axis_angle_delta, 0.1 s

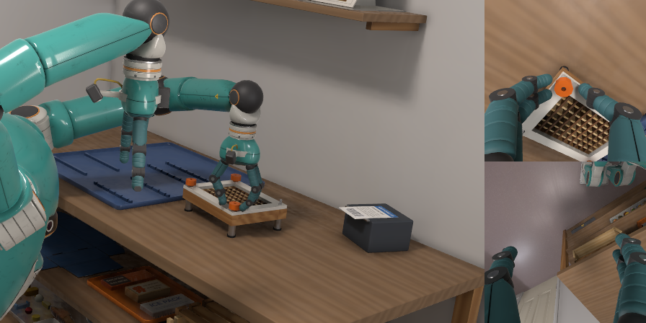R 292 -329 270, 0 0 -100, 0 100 0, 126, tips 0 -75 146, 12 74 147, -12 74 147. L 554 80 84, 0 0 -100, -86 51 0, 34, tips 0 26 146, 12 -25 147, -12 -25 147. Base. Camera 177 -1576 637, 22 94 -26, 97 -20 11

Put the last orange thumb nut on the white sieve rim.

left position: 0.0 0.1 1.3; gripper: 3.5; thumb: 0.0 0.0 0.0; index: 0.0 -0.1 0.0; middle: 0.0 0.0 0.0
base: 0.0 0.0 0.0
